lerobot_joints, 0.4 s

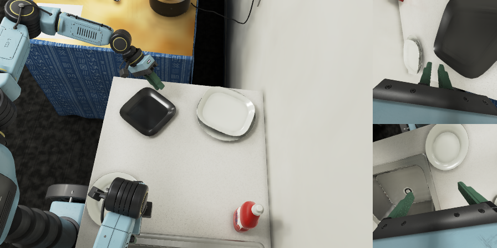R joints 100 10 -84 88 -81 98 -101, 422 18 1119, 0 0 -100, 0 100 0, 110. L joints 90 98 -104 100 121 -35 44, 425 508 997, 65 -35 -67, -60 31 -74, 17. Torso joints 323. Camera 505 -106 1924, 3 45 -89, 99 7 7
{"right_j1.pos": 99.8, "right_j2.pos": 9.8, "right_j3.pos": -83.6, "right_j4.pos": 87.7, "right_j5.pos": -80.5, "right_j6.pos": 98.3, "right_j7.pos": -100.9, "right_grip.pos": 100, "left_j1.pos": 89.5, "left_j2.pos": 98.5, "left_j3.pos": -104.4, "left_j4.pos": 100.4, "left_j5.pos": 120.9, "left_j6.pos": -35.5, "left_j7.pos": 43.9, "left_grip.pos": 15, "t1.pos": 322.9}

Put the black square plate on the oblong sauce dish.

{"right_j1.pos": 99.3, "right_j2.pos": 9.8, "right_j3.pos": -83.4, "right_j4.pos": 87.9, "right_j5.pos": -81.1, "right_j6.pos": 98.4, "right_j7.pos": -100.8, "right_grip.pos": 100, "left_j1.pos": 95.8, "left_j2.pos": 114.1, "left_j3.pos": -111.7, "left_j4.pos": 108.4, "left_j5.pos": 125.7, "left_j6.pos": -42.7, "left_j7.pos": 27.5, "left_grip.pos": 19, "t1.pos": 325.8}
